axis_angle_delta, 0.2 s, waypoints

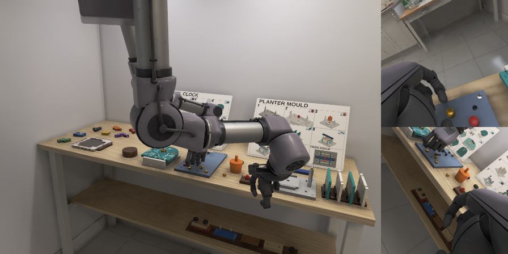R 359 -156 85, -1 2 -100, 30 95 2, 20, tips 15 22 108, 23 71 110, 5 43 74, -11 40 66, -27 38 59. L 300 255 30, -11 11 -99, 51 86 4, 13, tips 16 -27 108, 23 -66 110, 5 -43 74, -11 -40 66, -27 -38 59. Base. Camera -83 -730 511, 34 89 -28, 94 -35 2

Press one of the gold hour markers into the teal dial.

right position: 0.0 0.0 0.0; gripper: 2.0; thumb: 0.0 0.0 0.0; index: 0.0 0.0 0.0; middle: 0.0 0.0 0.0; ring: 0.0 0.0 0.0; little: 0.0 0.0 0.0
left position: -0.3 -0.1 -0.6; rotation: 0.69 0.13 0.71 0.7; gripper: 1.3; thumb: 0.0 -0.1 0.0; index: 0.0 0.1 0.0; middle: 0.0 0.0 0.0; ring: 0.0 0.0 0.0; little: 0.0 0.0 0.0
base: 0.0 0.0 0.0
